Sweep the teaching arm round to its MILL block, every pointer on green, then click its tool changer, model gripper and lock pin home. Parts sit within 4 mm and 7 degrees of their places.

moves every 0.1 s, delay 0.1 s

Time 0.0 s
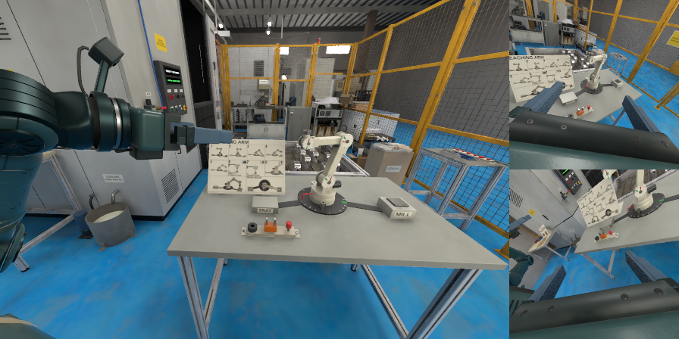C525 R580553282448534578583541537110e614592191 L479519336564524573575500434110e390558304 E516525

hold
R500497500 L500497500
R500491500e500491500 L500491500e500491500
R500482500e500482500 L500483500e500482500
R500476500e501476501 L500476500e501477501
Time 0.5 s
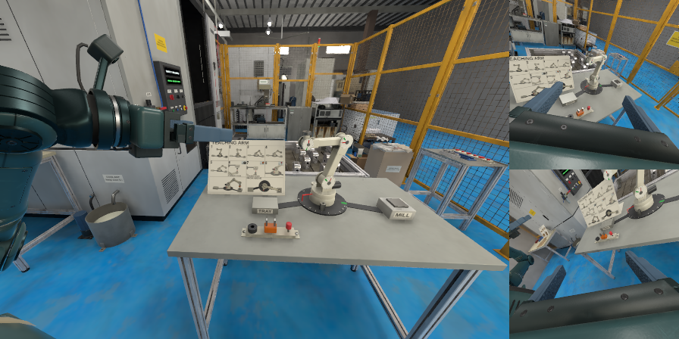C525 R580552282448534578583541537110e615592191 L479518336564524573575500434110e391559304 E516525

R500475500e503476501 L500474500e502476503
R500477500e502478501 L500477500e501478501
R500479500e501480500 L500479500e500480500
R500480500e499481500 L500481500e500481500
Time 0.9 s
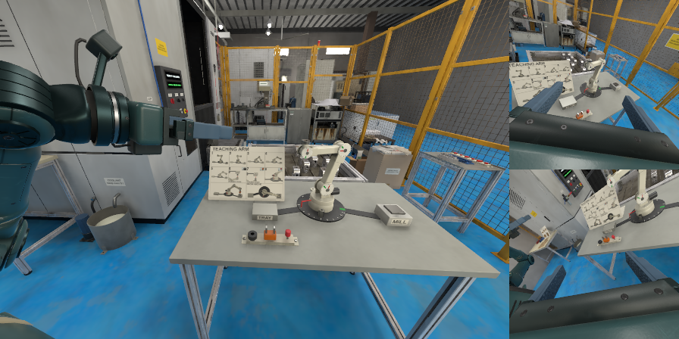C525 R580551282448534578583541537110e615591192 L479517336564524573575500434110e391558305 E516525

R500486500e495484498 L500486500e497483496
R500494500e494493497 L500494500e497491495
hold
L500500500
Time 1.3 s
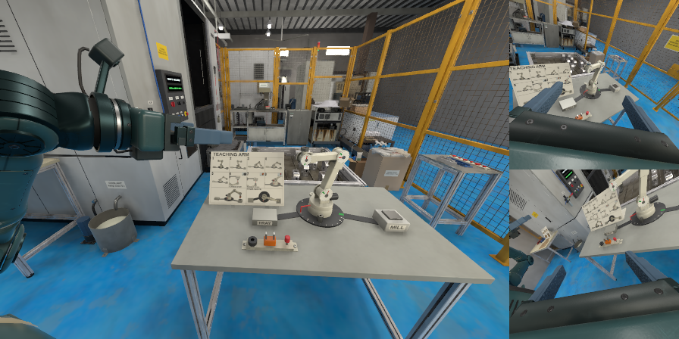C525 R580553282448534578583541537110e614592191 L479519336564524573575500434110e390558304 E516525

hold
hold
hold
B501498501
B503494503
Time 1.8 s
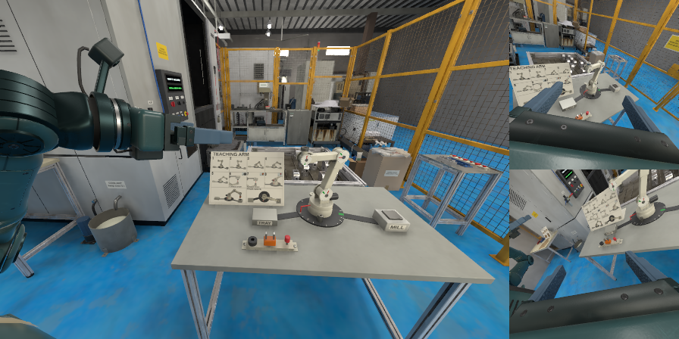C525 R580553282448534578583541537110e614592191 L479519336564524573575500434110e391558304 E516525

B506490504
B508486506
B510482507
B512479509
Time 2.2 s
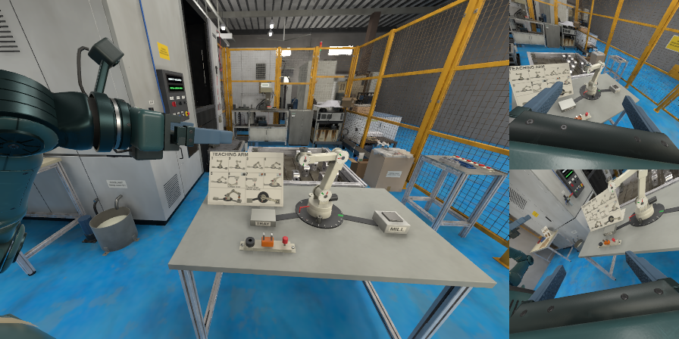C525 R580553282448534578583541537110e613592191 L479519336564524573575500434110e390558304 E516525

B514476511
B516473512
B518470513
B519467514
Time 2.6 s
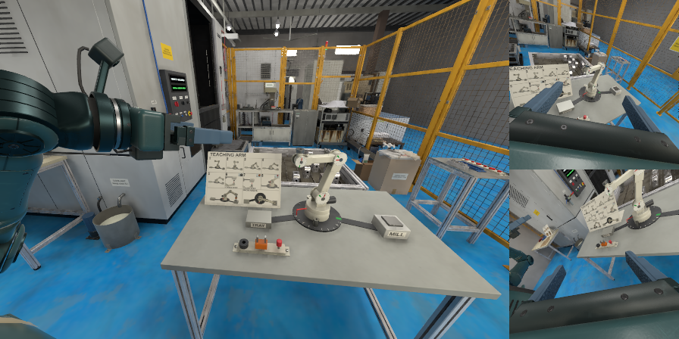C525 R580553282448534578583541537110e612592190 L479519336564524573575500434110e389558304 E516525

B520466515
B521464516
B522463516
B522462516
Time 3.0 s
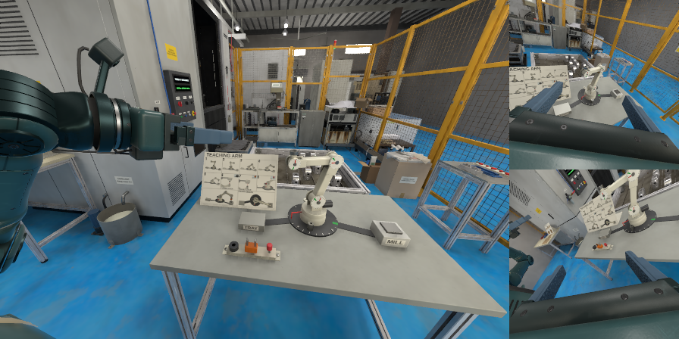C525 R580553282448534578583541537110e612592190 L479519336564524573575500434110e389558304 E516525

B522462517
B522462517
B523462517
B522462516
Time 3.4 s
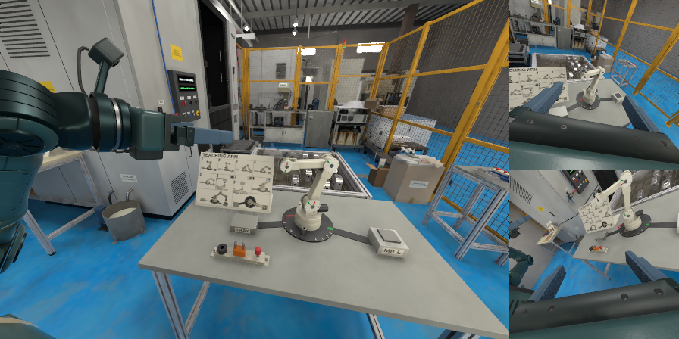C525 R580553282448534578583541537110e611592190 L479519336564524573575500434110e389558304 E516525

B521463516
B520465515
B519467514
B518470513
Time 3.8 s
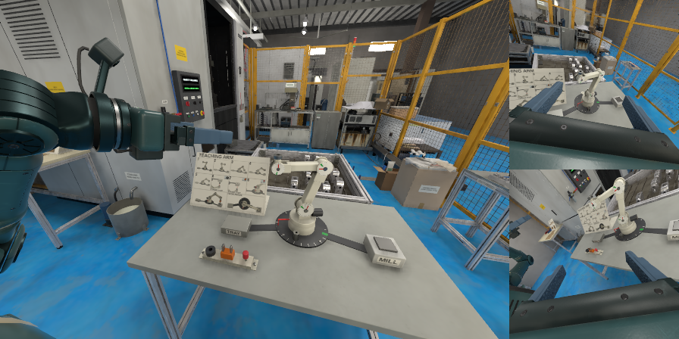C525 R580553282448534578583541537110e612592190 L479519336564524573575500434110e389558304 E516525

B517473512
B515475511
B512478510
B510482508
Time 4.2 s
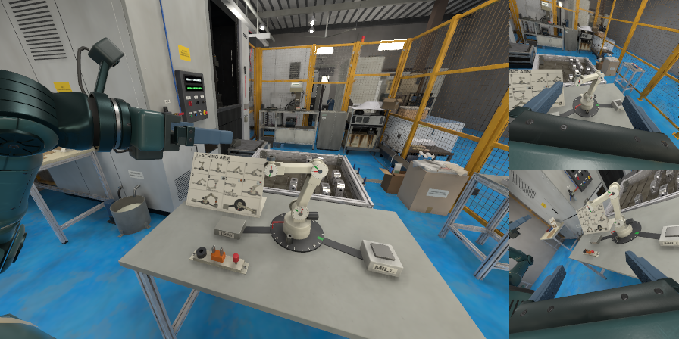C525 R580553282448534578583541537110e612592190 L479519336564524573575500434110e389558304 E516525

B508486506
B506489505
B504493503
hold
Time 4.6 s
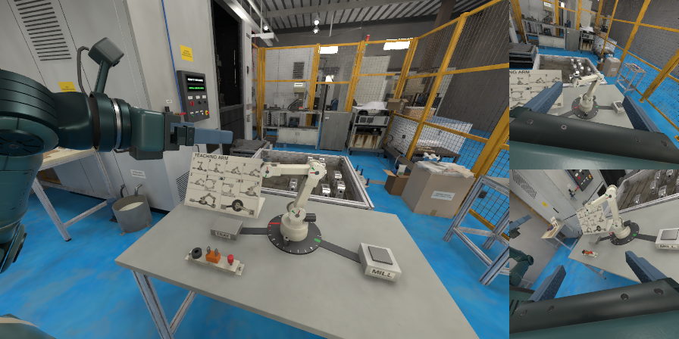C525 R580553282448534578583541537110e613592191 L479519336564524573575500434110e390558304 E516525

hold
hold
E493505
E473519
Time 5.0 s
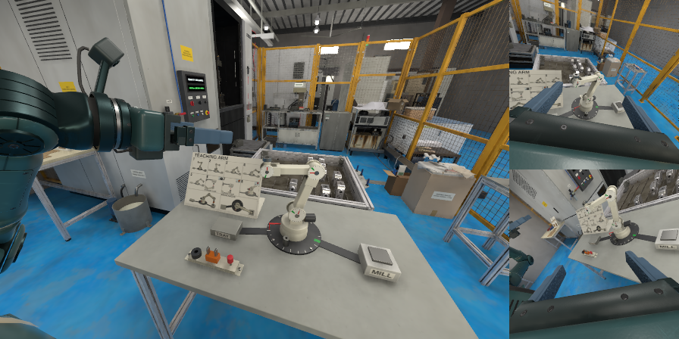C525 R580553282448534578583541537110e614592191 L479519336564524573575500434110e391558304 E516525

E448535
E435545
E443539
hold
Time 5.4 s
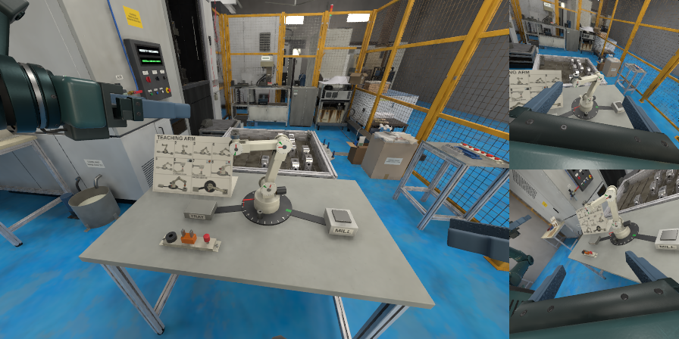C533 R568550298433534566574541553110e620589215 L458516331548524584587500450110e378555281 E505533

hold
hold
hold
hold
hold
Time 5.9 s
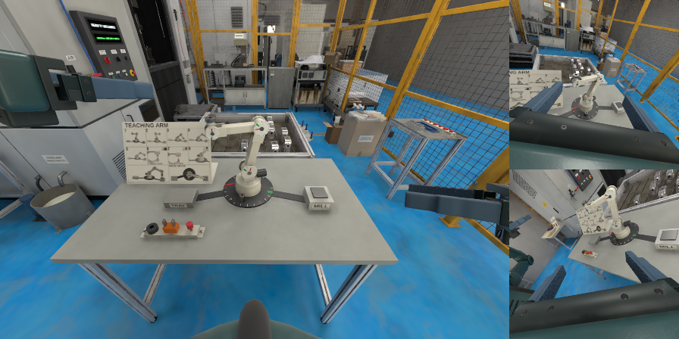C536 R562549304428534560569541559110e620588226 L450515327541524588591500458110e374554270 E500536

hold
L500500519501498498460
L501500539501495496460
L504504551502493494460
L506507553504491493460
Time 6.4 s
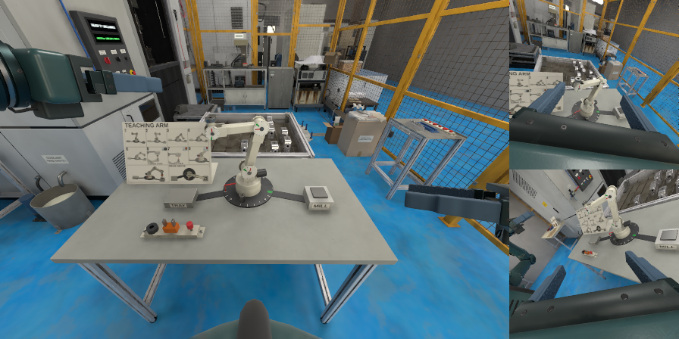C536 R562549304428534560569541559110e620588226 L450515338537521590593497462097e377556275 E500536

L507513552507488493460e525524526
L509519550509487492460e528531523
L509526545511487492460e528538515
L508531538513487492460
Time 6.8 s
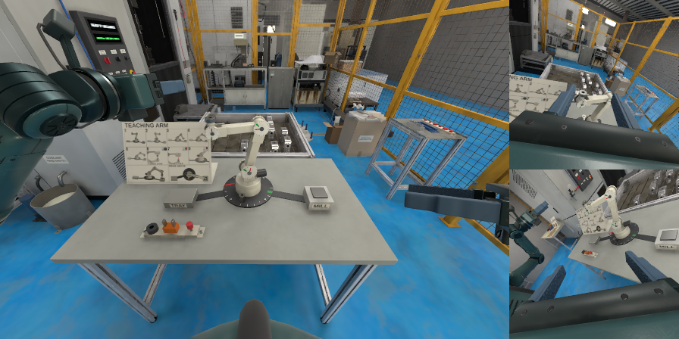C536 R562549304428534560569541559110e620588226 L453522360523509597597489478061e387565285 E500536

L505535529515489492460
L503538522516491492460
L499540517518493492462
L495541515519495493500
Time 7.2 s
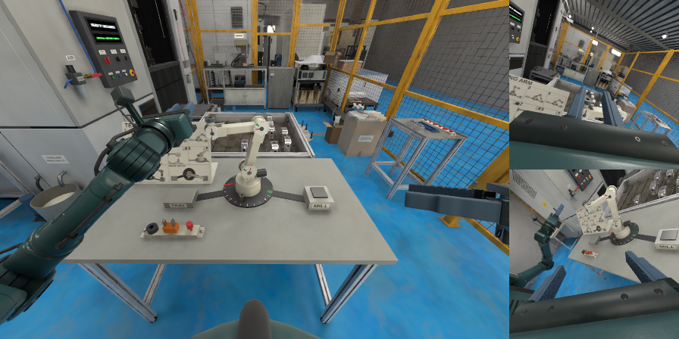C536 R562549304428534560569541559110e620588226 L455538371508485599598482489025e398584284 E500536

L490541514518499494500
L487539514517503496500e543550462
L483534516512508500500e539538469
L480529519506513505500
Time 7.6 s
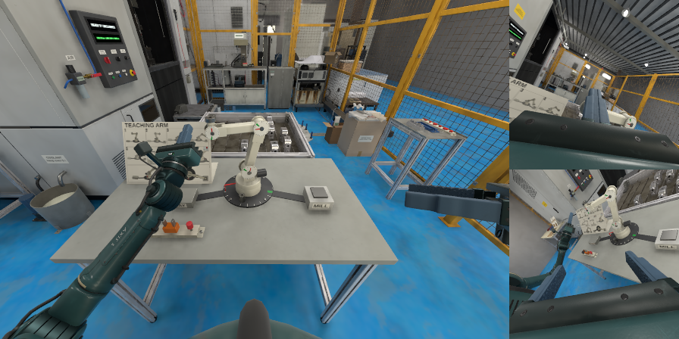C536 R562549304428534560569541559110e620588226 L451555378507461592596478483000e411605270 E500536

L482518519501516509500
L487513518497515511500
L490506517497514513500
L492506517496514514500
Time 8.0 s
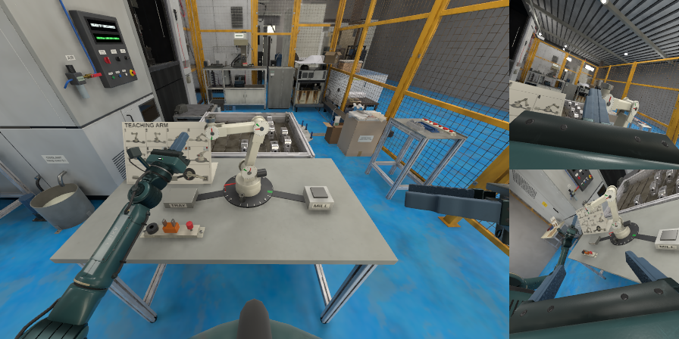C536 R562549304428534560569541559110e620588226 L444563386532463587592490462000e413607268 E500536

L493504516494513514500
L494502515493512514500
L496498514491511514500
L498495512489510514500e476461519
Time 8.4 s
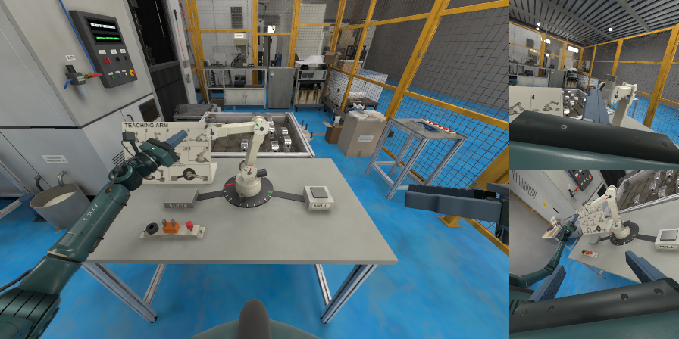C536 R562549304428534560569541559110e620588226 L442564393554479581583504445000e401595275 E500536

L500492511487507513500
L503490510486506512500
L505486509484504512500
L508483508483503511500
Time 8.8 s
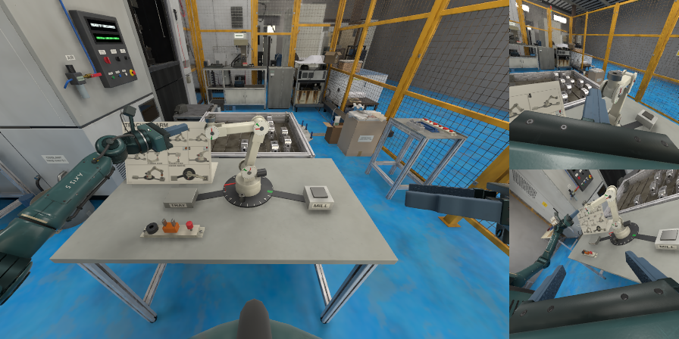C536 R562549304428534560569541559110e621588226 L442560397565506576576507435000e392578284 E500536

L510482506484501509500
L511484505486500507500
L508488503490500504500
L505492501493500502500
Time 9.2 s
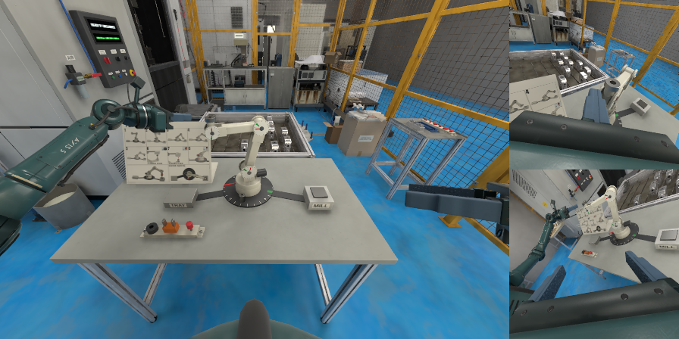C536 R562549304428534560569541559110e620588226 L446552400564530571574502433000e391561292 E500536

L503496501
L502497500499500501500
L501500500
hold
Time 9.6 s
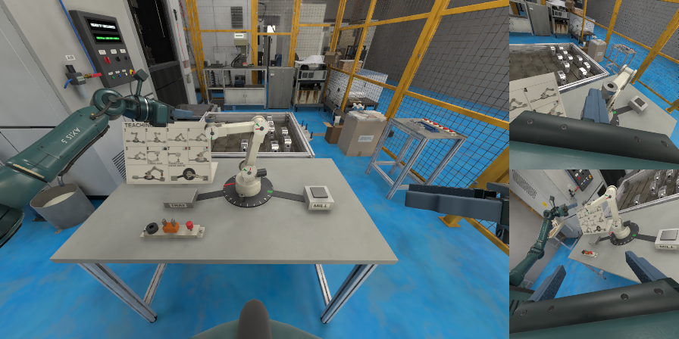C536 R562549304428534560569541559110e620588226 L447551400563534570574500433000e393557294 E500536

hold
R507492514501499498460 L509506511
R513483530501498496460 L517511522
R514479542502497495460 L522513525
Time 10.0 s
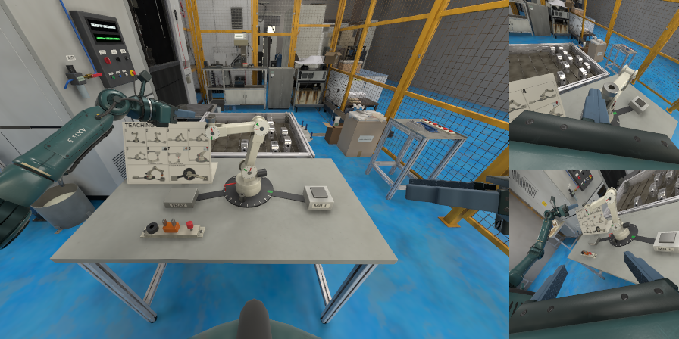C536 R564546308428535560569539561100e622586228 L450552403563534570574500433000e395557296 E500536

R510479547504498495462 L521511518
R505482549508499495500 L516507502
R503487551511500496500e513444514 L511503489
R504494552514501498500e509449508 L508501483
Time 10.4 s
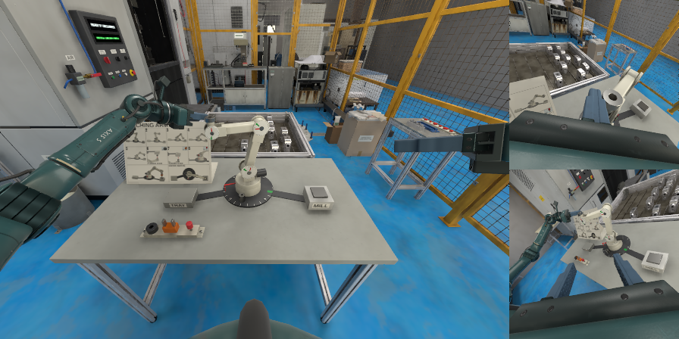C536 R568538331429536561570527566060e634558239 L458557407563534570574500433000e401559300 E500536

R506502551516502500500 L509500479
R510509541518505502500 L513500473
R512513531519508503500 L517501468
R510517522518509504500e499519499 L523501466
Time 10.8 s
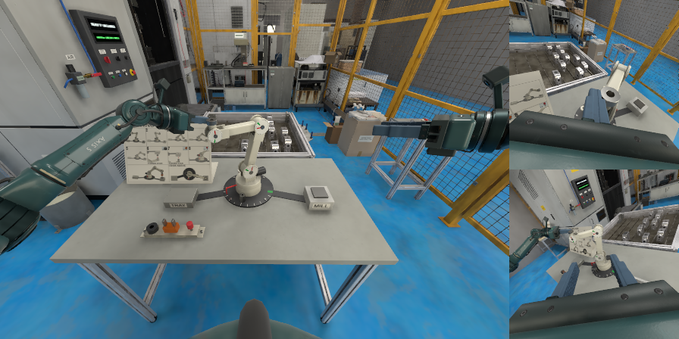C536 R571540347432522570573512567058e636545240 L461556398562534571575500434000e396559296 E500536

R507519517516510504500e497527500 L527501467
R504520514515512504500e496528500 L531501470
R502518513515513503500 L534501474
R502517511513514502500 L538501479
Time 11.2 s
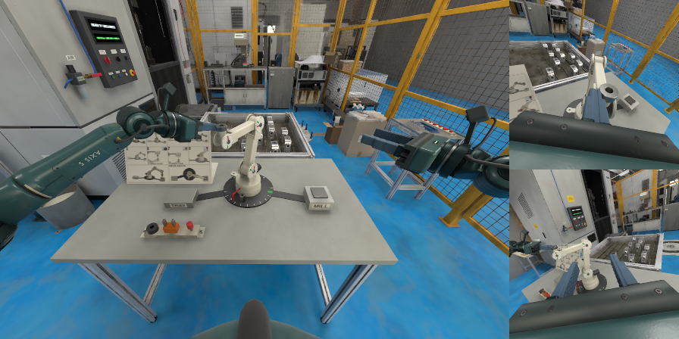C536 R574548354444500583583501556058e635556240 L470556386562534571575500434000e391560292 E500536

R501515509512515501500 L540501483
R502513509510516499500e500496511 L542501489
R502510511508517497500e497508515 L542501494500500500500
R500506516505518495500 L542501499500498500500
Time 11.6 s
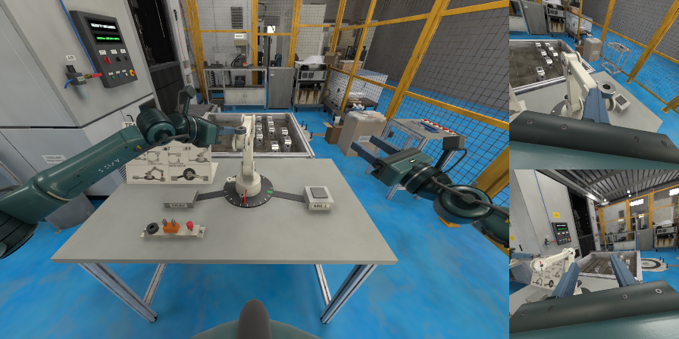C536 R574553359464485592593492536058e634558244 L486556380563534570575500433000e395561295 E500536

R496502519502518494500 L541501504
R492496520499517492500 L539501509499498500500
R488491520496517491500 L538501513500497500500
R486487518494516490500 L537501517500497500500
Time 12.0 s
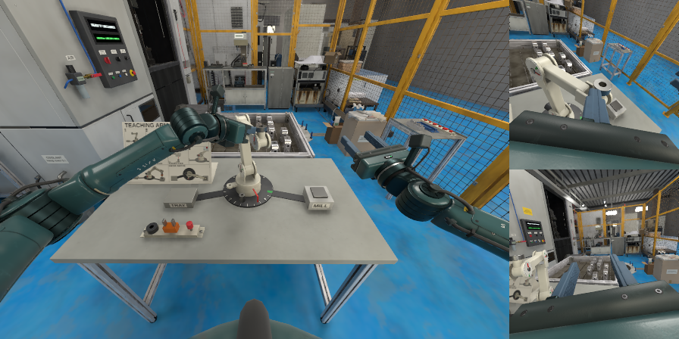C536 R571552367491487599598481507058e628567260 L504556382559534573577500437000e412563305 E500536

R486484516492515490500 L535501520500498500500
R486481513491514490500 L531500524500498500500
R486479510490513490500 L527500527500498500500
R488478508489512490500 L520500526500498500500
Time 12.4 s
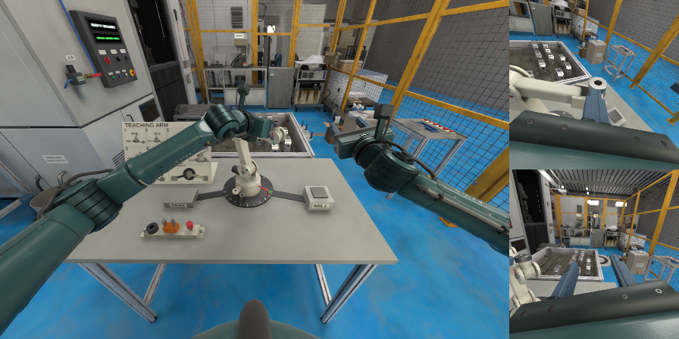C536 R565545372508498600595469492058e621568274 L515556390557534575580500440000e424563309 E500536

R490478506489511490500 L512500521
R493487503493507494500 L504503502
L497508485501501501500e488507496
R501500500 L496518480501503502500e483511494
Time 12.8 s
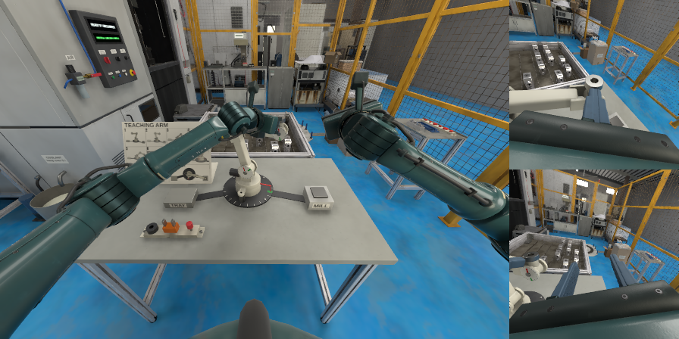C536 R561538374521509597589458485058e611563289 L519557394556534576580500440000e432561311 E500536

L498526484501505502500e486514493
L501533490502506503500e490515493
L502534495502506503500
L504533500502506503500
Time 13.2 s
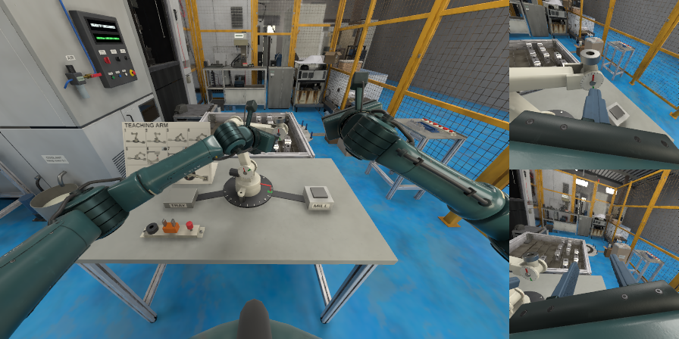C536 R562538374521509597589458484058e611563289 L519569388560534572576505435000e425567309 E500536

L505529507502505503500
L507520517501503502500
L508508525
L508496522
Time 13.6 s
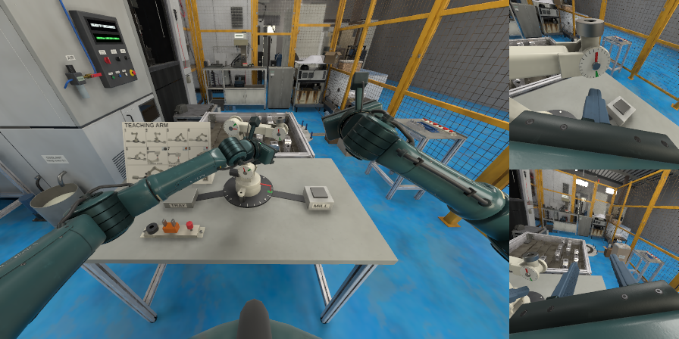C536 R562538374521509597589458484058e611563289 L521579393563535569572509431000e427569308 E500536

L505489514
L503485506499500498500
L502483501498500494500
L503473500498500488500
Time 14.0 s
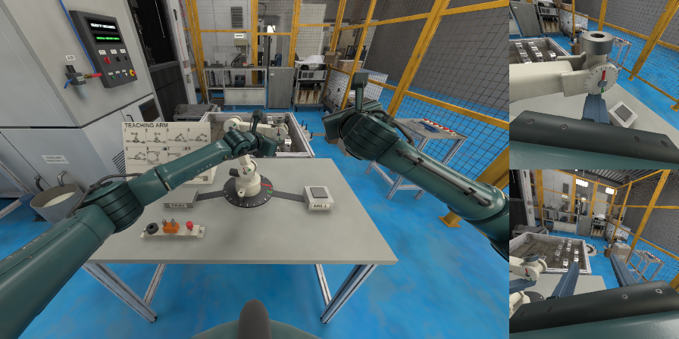C536 R562538374521509597589458484058e611563289 L523577398563536569572506431000e433565311 E500536

L503463500498500483500e496494501
L501458499497500481500e496493502
L499458499496500480500e496497500
L497457500496500480500
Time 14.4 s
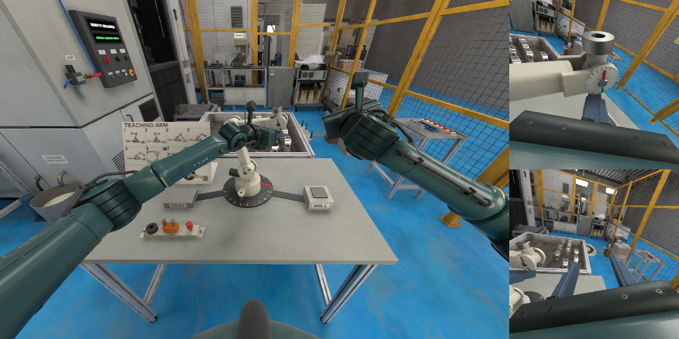C536 R562538374521509597589458484058e611563289 L524566398570525567571486431000e432564310 E500536

L494459501496500480500
L492458501497500479500
L490461502497500480500
L489465502497500483500
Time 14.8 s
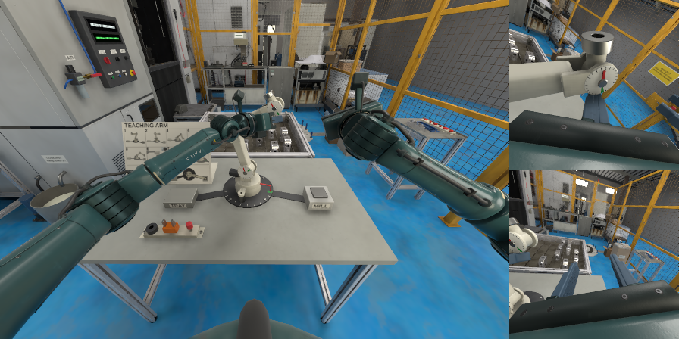C536 R562539374521509597589458484058e611563289 L522553399575510565563461433000e430564310 E500536

L489469502498499485500
L492477501499499489500
L495484500500500493500
L497488499
